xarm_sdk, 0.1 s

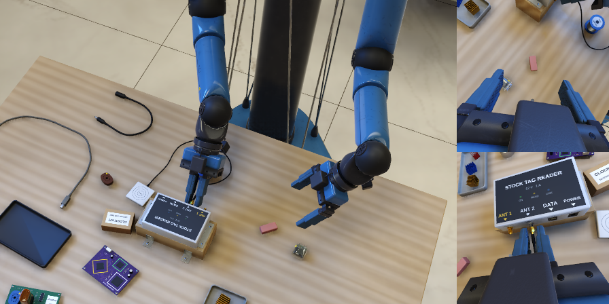R 563 -137 58, 71 -7 -70, -18 -98 -9, 15. L 557 116 126, 15 -56 -82, -97 -25 -1, 94. Base. Camera 1398 35 1495, -57 -7 -82, -19 98 5
right.set_servo_cartesian([563.4, -137.1, 57.5, -172.5, -44.7, -15.9])
right.set_gripper_position(132)
left.set_servo_cartesian([557.0, 115.8, 125.6, -179.6, -35.2, -75.6])
left.set_gripper_position(850)
base.move(0.0, 0.0, 0.0)

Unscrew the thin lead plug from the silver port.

right.set_servo_cartesian([564.1, -136.0, 57.6, -150.3, -40.9, -30.6])
left.set_servo_cartesian([557.0, 116.2, 125.5, -179.6, -35.1, -75.6])
base.move(-0.1, 0.0, 0.0)
